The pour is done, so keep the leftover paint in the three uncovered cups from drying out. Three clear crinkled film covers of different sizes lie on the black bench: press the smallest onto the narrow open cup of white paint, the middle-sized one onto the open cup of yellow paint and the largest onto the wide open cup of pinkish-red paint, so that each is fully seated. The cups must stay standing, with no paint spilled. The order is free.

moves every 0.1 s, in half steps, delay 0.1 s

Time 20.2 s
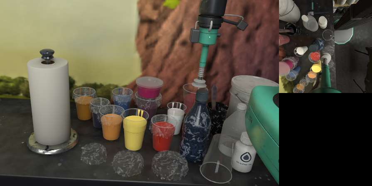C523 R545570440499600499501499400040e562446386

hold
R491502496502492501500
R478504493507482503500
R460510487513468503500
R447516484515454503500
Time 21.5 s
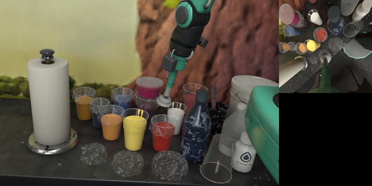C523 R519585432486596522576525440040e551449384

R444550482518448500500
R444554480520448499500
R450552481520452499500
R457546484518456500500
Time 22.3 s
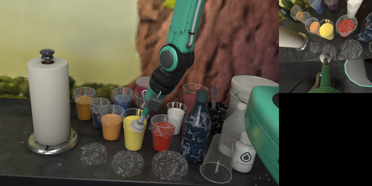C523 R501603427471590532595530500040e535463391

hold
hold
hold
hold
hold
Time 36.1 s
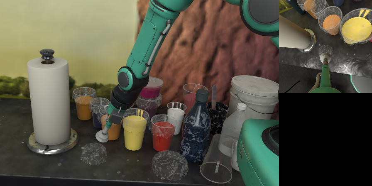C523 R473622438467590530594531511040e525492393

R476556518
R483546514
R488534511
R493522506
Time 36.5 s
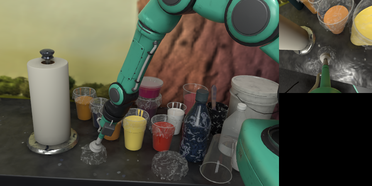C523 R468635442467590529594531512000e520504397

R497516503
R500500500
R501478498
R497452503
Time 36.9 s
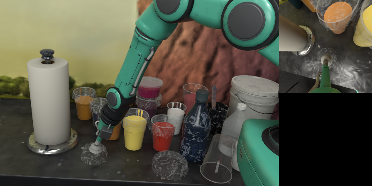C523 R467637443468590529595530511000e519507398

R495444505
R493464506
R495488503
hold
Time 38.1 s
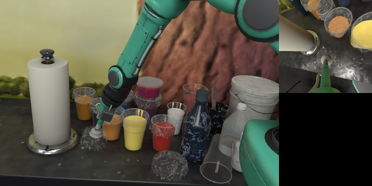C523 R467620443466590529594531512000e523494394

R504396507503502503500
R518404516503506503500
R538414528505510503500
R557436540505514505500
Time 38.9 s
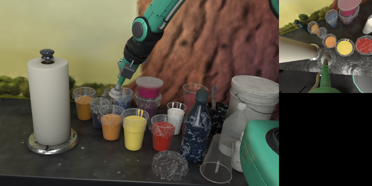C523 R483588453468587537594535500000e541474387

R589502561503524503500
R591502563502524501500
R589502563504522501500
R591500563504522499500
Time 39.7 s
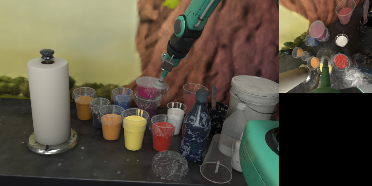C523 R521588477480587546589536470000e555474395

R586526558502522500500
R571544547502518500500
R550556535502512500500
R528558522501506498500
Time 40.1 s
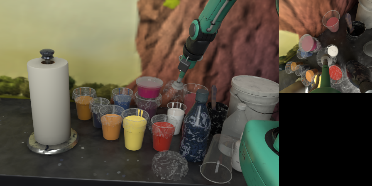C523 R538593487487587547583535457000e560479402

R511550512
R503532505
R500516502
hold
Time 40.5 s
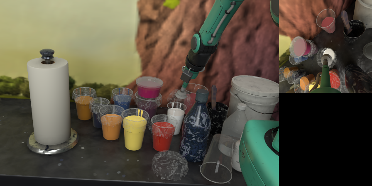C523 R542603490490588547583534455000e560485408

hold
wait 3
R495504505
R493504506
hold
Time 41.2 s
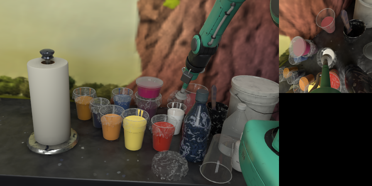C523 R542604490490588547583534455000e560485408

hold
hold
R499504504
R496506509
R495510512
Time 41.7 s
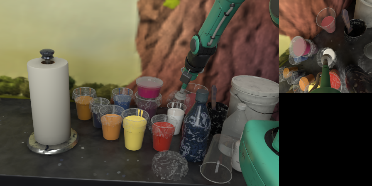C523 R541604490490588547583534455000e560485408

R495510512
R496512507
R497510507
R499512506
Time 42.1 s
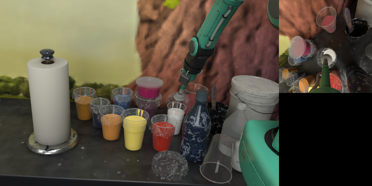C523 R541606492490588547583534455000e559487410

R499514506504500501500
R499514506
R497512507502500501500
R497512507
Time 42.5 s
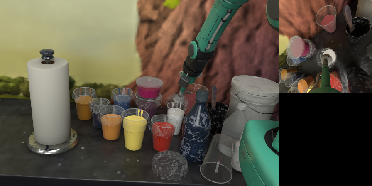C523 R541608492490587548583534455000e559489411

R499512504500500500500
R499514504498500499500
R497512507496500499500
R497512507494500499500
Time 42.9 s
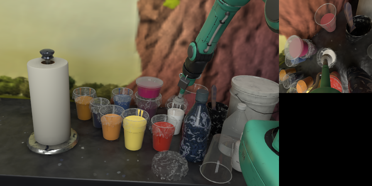C523 R541611493490588546583533455000e559491412

R499514506493500497500
R499514504493500497500
R497512505491500498500
R497512505489500498500
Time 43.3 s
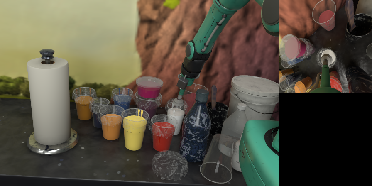C523 R541613494491591540583529453000e558494415

R499512504491500496500
R499512504493500497500
R498512500
R498512500500500500500
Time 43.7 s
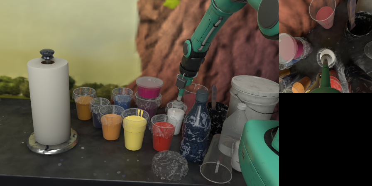C523 R541615494493594533584523451000e558497417

R498512500
R498516499
R499520496
R499524496
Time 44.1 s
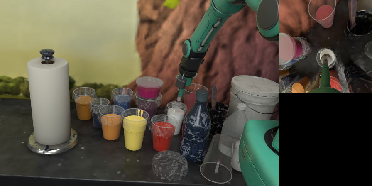C523 R540616494493595531584522450000e558498417

R499528494
R500532492
R500536492
R500540490
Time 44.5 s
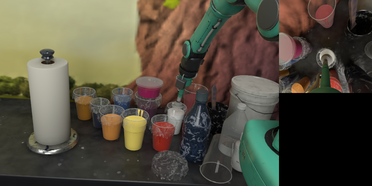C523 R540617494493595531584522450000e558499418

R497504505
R497502505
hold
hold
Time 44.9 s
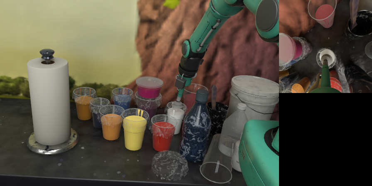C523 R540617495493595530584522450000e558499418

hold
hold
R499502496500500500530
hold
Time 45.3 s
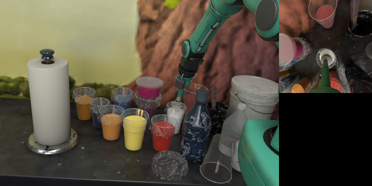C523 R540617495493595530584522450000e558499418

hold
hold
R499500496
R500490492
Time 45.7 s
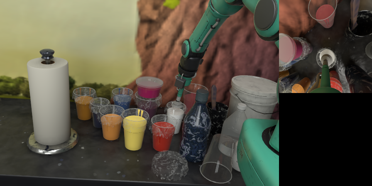C523 R540617495493595530584522450040e558498417

R502476489
R500456490502500500500
R499438486504500501500
R492424467507496503500
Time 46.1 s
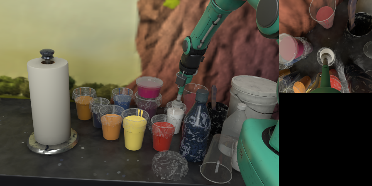C523 R540612494493595530584522450040e558494415

R488422439511494502500
R480438414515492503500
R476466399515490505500
R476486391514488507500
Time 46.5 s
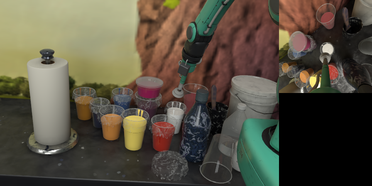C523 R539599486491593537585526454040e559479402

R477496388514488505500
R481500385511488504500
R485500386507488503500
R492500387502488501500
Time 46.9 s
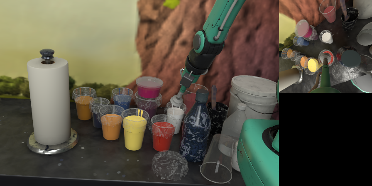C523 R534596460484587546587534466040e560470387

R500502387498490500500
R511510390494492499500
R517522397491492498500
R515552416489492496500
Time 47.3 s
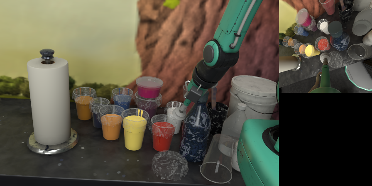C523 R535597436480587546590535472040e561465375

R510580438489494496500
R504590466491498496500
R501582487
R500562498
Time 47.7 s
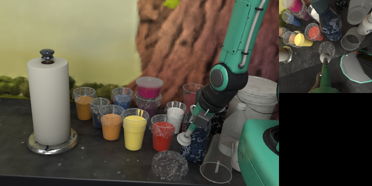C523 R537611422481590539591531473040e557471383

R500544498
R500524498
hold
hold
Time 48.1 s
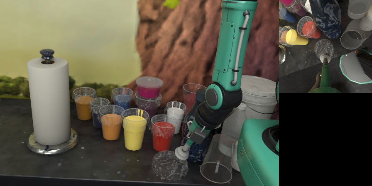C523 R537621422482590538592530473040e552480391

hold
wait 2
R502498500
hold
hold
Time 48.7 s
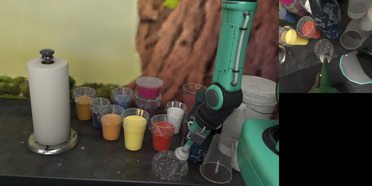C523 R538621422482590539592530473040e552480391

hold
R495526514500500500460
R490552527
R487564530
R486558526
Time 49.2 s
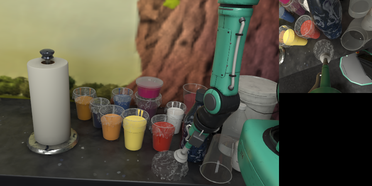C523 R537624423482590539592530473040e551485396

R490546519
R493534514
R496524509
R497518505
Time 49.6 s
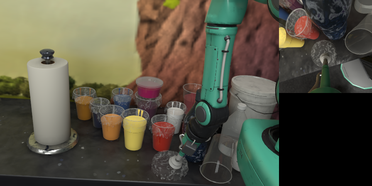C523 R535636429482590538592530473000e547495403

R498498500
R500474500
R500450500
R500442500
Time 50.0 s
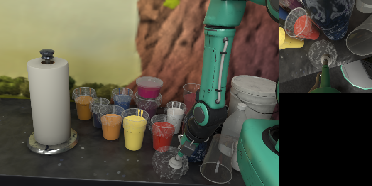C523 R534635430482591538592530473000e547494402

R497460505
R495488505
hold
hold
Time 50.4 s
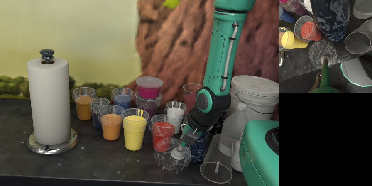C523 R535627429482591538592529473000e550486398

R499500502
hold
R499486502
R499462502504500501500
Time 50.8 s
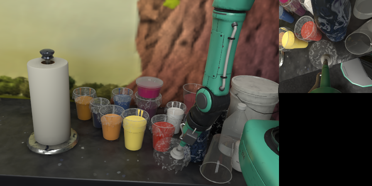C523 R534627429482591538592529473000e550486398

R499434502
R499408502
R497390505502500501500
R496388509503500503500
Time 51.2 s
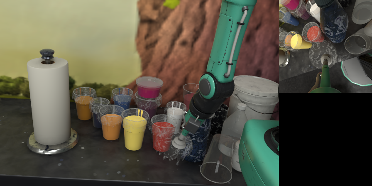C523 R534614430482590539592530474000e554475388

R489398523505500503500
R478408546
R472432572506502501500
R476464596507506503500e499508513
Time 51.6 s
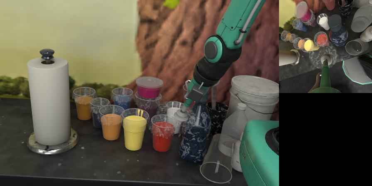C523 R532592434480589541591532474000e562463371

R495490608507510504500e493518539
R519496613509516504500
R539494610509518504500
R550494605511520504500
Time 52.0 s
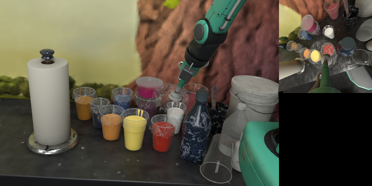C523 R531587454482588545589534469000e561466379

R556494604511518504500
R559496603511518504500
R561496603511518504500
R561496603513518501500
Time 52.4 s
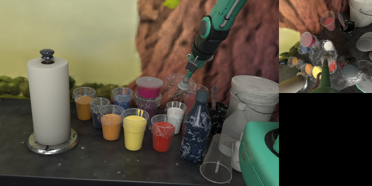C523 R541586475487585551583538459000e563470389

R559496601513516501500
R559496601511516502500
R559496599511514502500
R559496599508512500500
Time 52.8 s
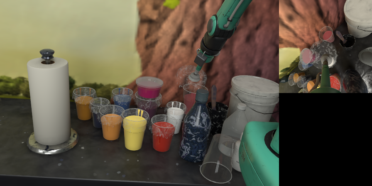C523 R554585496492582557577541452000e567477400

R553498594508512498500
R543500584506510499500
R532504566506508501500
R523504554
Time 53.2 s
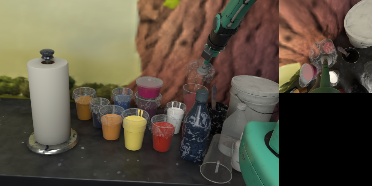C523 R565584515497580560573543447000e570486410

R512504534504502499500
R504502518
hold
hold
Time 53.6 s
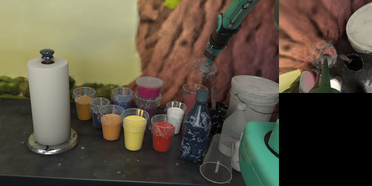C523 R569584522498579561572543446000e571491414

hold
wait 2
R496504507
hold
hold
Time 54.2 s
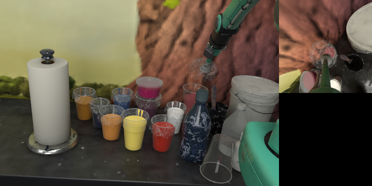C523 R569585522498579561572543446000e571491414

hold
R495524512
R492546520
R491560525
R491556525502498500500
